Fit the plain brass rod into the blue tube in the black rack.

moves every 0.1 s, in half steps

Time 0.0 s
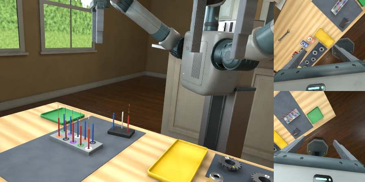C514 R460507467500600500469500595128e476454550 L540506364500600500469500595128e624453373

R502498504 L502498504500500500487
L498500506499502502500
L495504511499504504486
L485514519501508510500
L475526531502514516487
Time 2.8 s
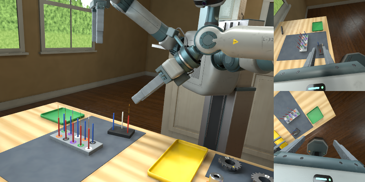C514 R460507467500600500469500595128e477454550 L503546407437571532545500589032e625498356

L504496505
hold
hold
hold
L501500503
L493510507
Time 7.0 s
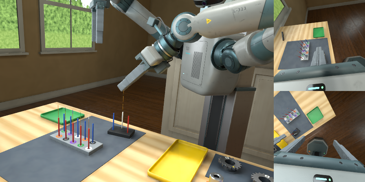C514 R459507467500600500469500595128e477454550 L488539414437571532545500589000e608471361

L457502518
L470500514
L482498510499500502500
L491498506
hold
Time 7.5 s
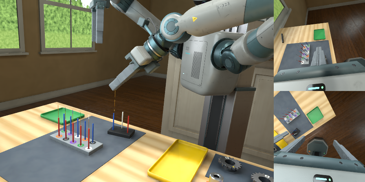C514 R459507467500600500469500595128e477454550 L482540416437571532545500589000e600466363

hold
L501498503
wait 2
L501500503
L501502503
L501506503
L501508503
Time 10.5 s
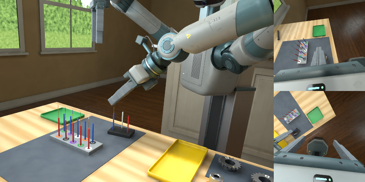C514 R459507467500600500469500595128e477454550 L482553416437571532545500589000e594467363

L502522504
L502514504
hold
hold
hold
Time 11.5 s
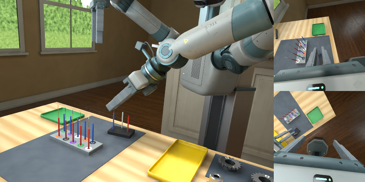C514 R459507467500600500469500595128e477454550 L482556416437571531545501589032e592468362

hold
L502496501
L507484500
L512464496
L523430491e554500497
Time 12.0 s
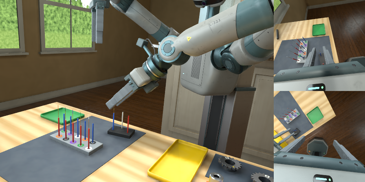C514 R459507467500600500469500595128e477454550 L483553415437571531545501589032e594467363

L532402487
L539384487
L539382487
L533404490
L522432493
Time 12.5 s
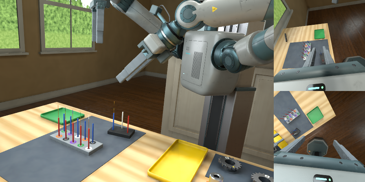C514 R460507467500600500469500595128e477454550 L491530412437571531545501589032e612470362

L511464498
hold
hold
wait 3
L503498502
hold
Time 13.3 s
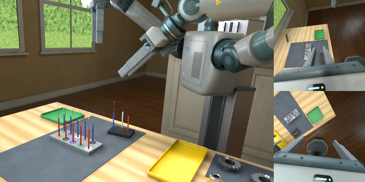C514 R459507467500600500469500595128e477454550 L492527411437571531545501589032e614470362

hold
L502498501
hold
hold
hold
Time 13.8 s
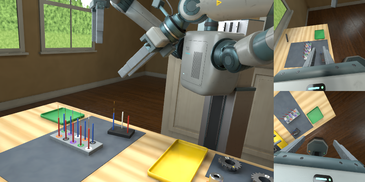C514 R459507467500600500469500595128e477454550 L492527411437571531545501589032e614471362

hold
hold
hold
hold
hold
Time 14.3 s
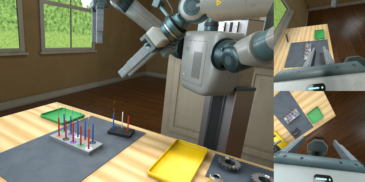C514 R459507467500600500469500595128e477454550 L492527411437571531545501589032e614471362

done
